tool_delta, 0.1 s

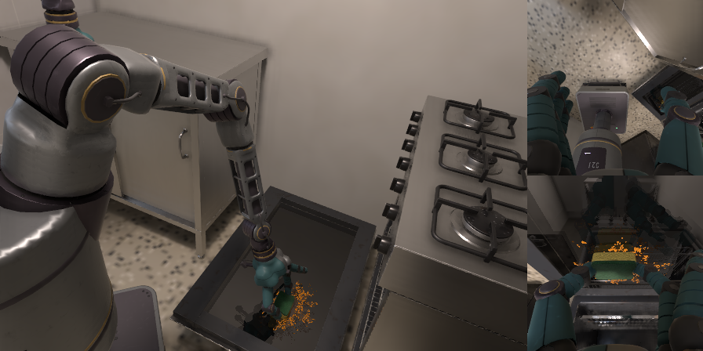R 164 1167 812, 35 93 -16, 41 0 91, 74, tips 0 -55 232, 37 158 212, 0 47 235, -37 160 211. L -553 534 1083, 0 100 0, 94 0 34, 202, tips 0 120 232, 37 -117 234, 0 -117 234, -37 -117 234. Camera 1386, 5 58 81, 100 -8 0

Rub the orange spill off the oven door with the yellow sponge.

R526466490500500500485t500503499i500504496m500494499r500503498 L500500500500500500500
